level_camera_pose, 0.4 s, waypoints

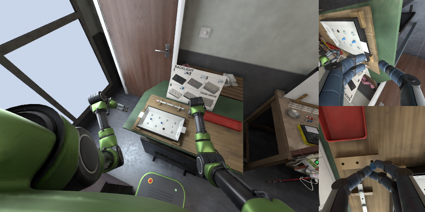R 250 808 501, 0 100 0, -37 0 -93, 0, tips 0 -8 144, 12 13 147, -12 -1 143. L -254 745 496, 69 72 10, -65 54 54, 26, tips 0 22 145, 12 -21 147, -12 -21 147. Base. Camera 1710, 0 82 58, 100 0 0
R563702375500600500463500407000t500500500i500500500m500500500 L436686374569572510435554554026t500500500i500500500m500500500 B500500500

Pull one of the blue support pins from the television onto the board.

R563704376t500512495i500480491m500495497
